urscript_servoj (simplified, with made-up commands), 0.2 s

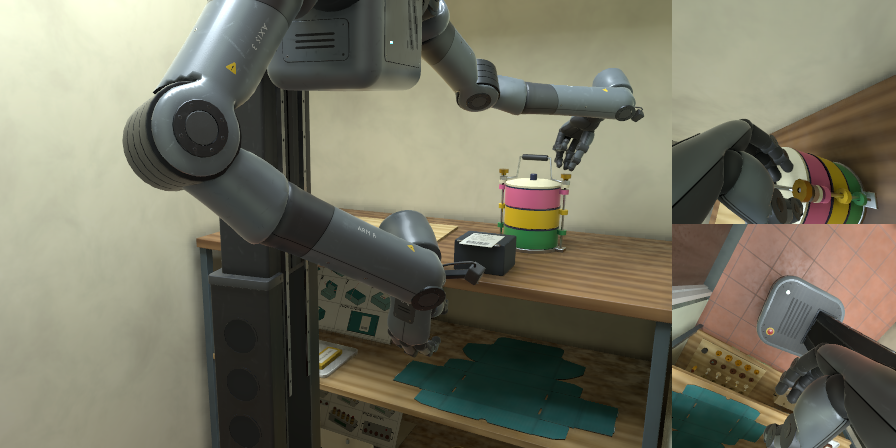R joints -14 45 -51 107 -128 43 -45, 190 -6 886, 14 92 -36, -29 -31 -91, 35, tips 17 21 124, 26 72 125, 6 73 124, -15 73 121. L joints 18 52 2 54 11 -101 82, 383 724 1072, -27 -13 -95, 41 -91 1, 30, tips 17 -24 124, 26 -70 125, 6 -70 124, -13 -40 66. Torso joints 881. Base. Camera 356 -883 1244, -35 91 -21, 93 36 -1
right: servoj([-0.2519, 0.7903, -0.8932, 1.8591, -2.2272, 0.7433, -0.7780])
right: rq_move(163)
right: set_thumb([0.017, 0.021, 0.124])
right: set_index([0.026, 0.072, 0.125])
right: set_middle([0.006, 0.073, 0.124])
right: set_ring([-0.015, 0.073, 0.121])
left: servoj([0.3207, 0.9079, 0.0416, 0.9459, 0.1958, -1.7659, 1.4273])
left: rq_move(175)
left: set_thumb([0.017, -0.024, 0.124])
left: set_index([0.026, -0.070, 0.125])
left: set_middle([0.006, -0.070, 0.124])
left: set_ring([-0.013, -0.040, 0.066])
set_torso([0.881])
set_base([0.000, 0.000, 0.0000])

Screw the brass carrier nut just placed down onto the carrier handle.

left: servoj([0.3203, 0.9051, 0.0392, 0.9420, 0.1931, -1.7592, 1.4304])
left: set_thumb([0.016, -0.023, 0.124])
left: set_index([0.025, -0.070, 0.125])
set_base([0.000, 0.000, 0.0003])
